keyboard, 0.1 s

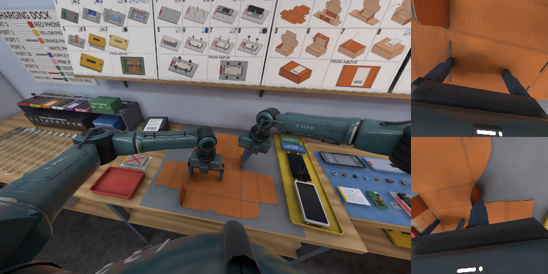R 168 449 392, -19 98 3, 97 19 -17, 0. L 2 494 335, 0 100 1, 98 0 -19, 110. Base. Camera 509, 0 65 76, 100 0 0

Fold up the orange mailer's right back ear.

R> a11 f10 w1
